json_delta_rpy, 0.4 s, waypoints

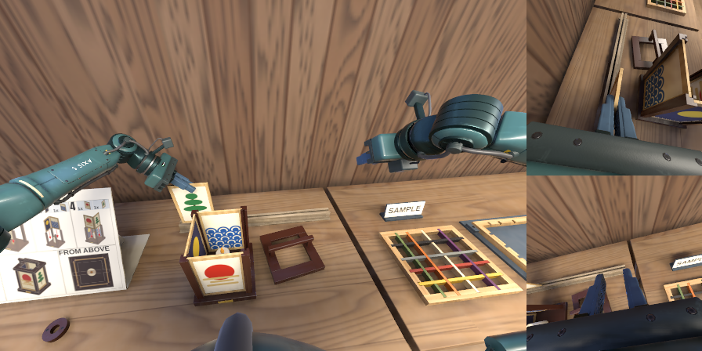R 482 -309 354, 70 0 -72, 0 -100 -1, 28. L 606 164 206, 3 -69 -73, -100 0 -4, 4. Base. Camera 116 -10 609, 79 -9 -61, -11 -99 0

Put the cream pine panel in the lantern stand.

{"right": {"position": {"x": -0.3, "y": 0.1, "z": 0.4}}, "left": {"position": {"x": -64.9, "y": -23.3, "z": 148.9}, "rotation": {"roll": -0.4, "pitch": 0.8, "yaw": 12.6}, "grip": 0.00}, "base": {"forward": -0.3, "left": 0.2, "turn_left": 0.0}}
